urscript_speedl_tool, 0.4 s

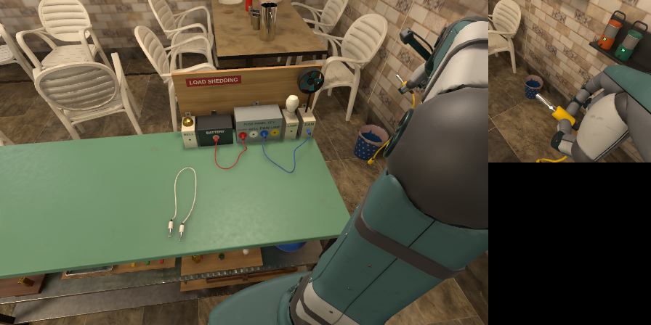R 423 346 551, -15 92 36, 87 -5 49, 2, tips 20 34 107, 19 57 108, 6 45 62. Base. Head -15 49. Camera 769, 0 75 66, 100 0 0

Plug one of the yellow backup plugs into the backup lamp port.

speedl(in_tool([0.079, -0.145, 0.011, 0.10, -0.06, -0.36]), a=5)
rq_move(255)
set_thumb([0.000, 0.000, 0.000])
set_index([0.000, 0.000, 0.000])
set_middle([0.000, 0.000, 0.000])
set_base([0.000, 0.000, 0.000])
set_head([0.00, 0.00])
